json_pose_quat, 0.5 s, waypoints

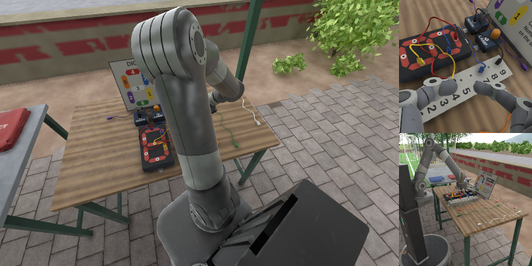R 464 -206 976, 57 41 -71, 62 -79 5, 25, tips 0 -25 158, 30 125 157, 0 23 160, -30 124 157. Base. Head -40 53. Camera -4 109 1560, 46 -39 -80, -65 -76 0
{"arm": {"position": [0.464, -0.206, 0.976], "rotation": [0.103, -0.871, -0.311, -0.365], "gripper": 0.025, "thumb": [0.000, -0.025, 0.158], "index": [0.030, 0.125, 0.157], "middle": [0.000, 0.023, 0.160], "ring": [-0.030, 0.124, 0.157]}, "base": [0.000, 0.000, 0.000], "head": [-0.707, 0.923]}

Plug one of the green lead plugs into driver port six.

{"arm": {"position": [0.544, -0.389, 0.976], "rotation": [-0.014, -0.920, -0.074, -0.384], "gripper": 0.024, "ring": [-0.030, 0.125, 0.157]}}
